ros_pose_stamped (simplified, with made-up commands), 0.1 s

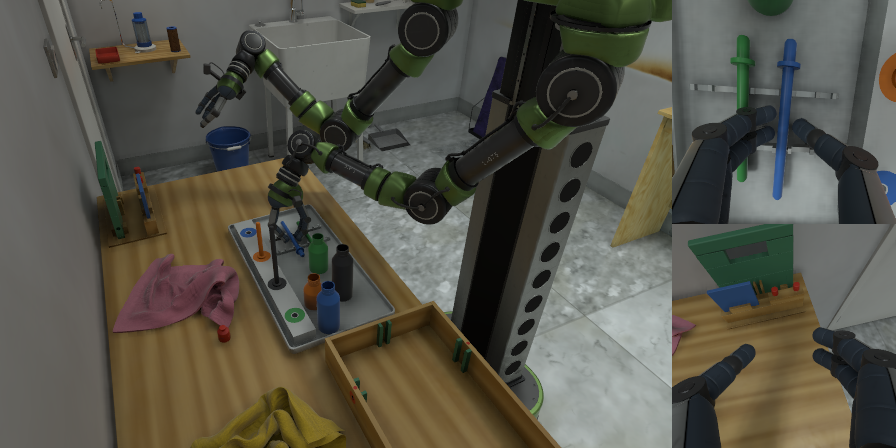R 576 -562 246, 69 -12 -71, -17 -99 0, 56, tips 0 -37 145, 12 36 147, -12 36 147. L 461 -210 27, 1 26 -97, 100 -2 0, 16, tips 0 17 145, 12 -16 147, -12 -16 147. Base. Camera 790 755 786, -35 -74 -58, -90 43 0
right_pose: {position: {x: 0.5756, y: -0.5615, z: 0.2459}, orientation: {x: 0.921, y: -0.080, z: 0.379, w: 0.033}}
right_gripper: {position: 0.0564}
right_thumb: {thumb_x: 0.0000, thumb_y: -0.0374, thumb_z: 0.1453}
right_index: {index_x: 0.0115, index_y: 0.0361, index_z: 0.1469}
right_middle: {middle_x: -0.0115, middle_y: 0.0361, middle_z: 0.1469}
left_pose: {position: {x: 0.4612, y: -0.2103, z: 0.0274}, orientation: {x: -0.709, y: -0.693, z: -0.094, w: 0.090}}
left_gripper: {position: 0.0162}
left_thumb: {thumb_x: 0.0000, thumb_y: 0.0173, thumb_z: 0.1453}
left_index: {index_x: 0.0115, index_y: -0.0160, index_z: 0.1467}
left_middle: {middle_x: -0.0115, middle_y: -0.0161, middle_z: 0.1472}
base: {forward: 0.0000, left: 0.0000, turn_left: 0.000}

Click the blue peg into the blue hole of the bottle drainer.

right_pose: {position: {x: 0.5753, y: -0.5615, z: 0.2460}, orientation: {x: 0.921, y: -0.080, z: 0.379, w: 0.033}}
right_gripper: {position: 0.0566}
right_thumb: {thumb_x: 0.0000, thumb_y: -0.0370, thumb_z: 0.1457}
right_index: {index_x: 0.0115, index_y: 0.0366, index_z: 0.1472}
right_middle: {middle_x: -0.0115, middle_y: 0.0366, middle_z: 0.1472}
left_pose: {position: {x: 0.4611, y: -0.2106, z: 0.0251}, orientation: {x: -0.710, y: -0.693, z: -0.094, w: 0.089}}
left_gripper: {position: 0.0164}
left_thumb: {thumb_x: 0.0000, thumb_y: 0.0171, thumb_z: 0.1454}
left_index: {index_x: 0.0115, index_y: -0.0161, index_z: 0.1467}
left_middle: {middle_x: -0.0115, middle_y: -0.0162, middle_z: 0.1471}
base: {forward: 0.0001, left: 0.0001, turn_left: 0.000}
